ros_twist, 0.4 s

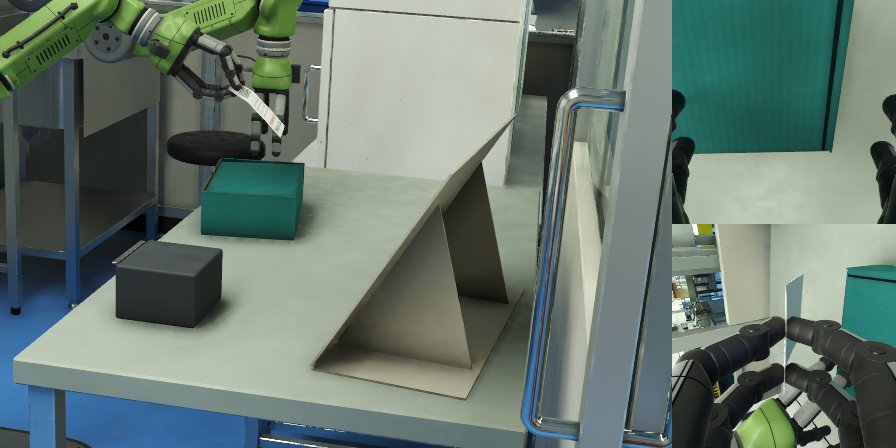R 504 37 1048, 85 15 -50, -50 -9 -86, 0, tips 19 -4 146, 18 8 145, -18 6 146, -18 -6 146. L 526 196 931, -1 5 -100, -17 98 5, 126, tips 19 74 147, 18 -74 146, -18 -74 147, -18 74 147. Base. Camera 1016 -1641 1342, -18 94 -29, 98 21 6

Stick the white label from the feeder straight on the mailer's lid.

right_twist: {linear: {x: 0.000, y: 0.002, z: 0.000}, angular: {x: 0.00, y: 0.00, z: 0.00}}
right_gripper: {position: 0.000}
right_thumb: {thumb_x: 0.000, thumb_y: 0.000, thumb_z: 0.000}
right_index: {index_x: 0.000, index_y: 0.000, index_z: 0.000}
right_middle: {middle_x: 0.000, middle_y: 0.000, middle_z: 0.000}
right_ring: {ring_x: 0.000, ring_y: 0.000, ring_z: 0.000}
left_twist: {linear: {x: 0.000, y: 0.001, z: 0.000}, angular: {x: -0.01, y: 0.00, z: 0.00}}
left_gripper: {position: 0.126}
left_thumb: {thumb_x: 0.000, thumb_y: 0.000, thumb_z: 0.000}
left_index: {index_x: 0.000, index_y: 0.000, index_z: 0.000}
left_middle: {middle_x: 0.000, middle_y: 0.000, middle_z: 0.000}
left_ring: {ring_x: 0.000, ring_y: 0.000, ring_z: 0.000}
cmd_vel: {linear: {x: 0.007, y: 0.160}, angular: {z: 0.005}}
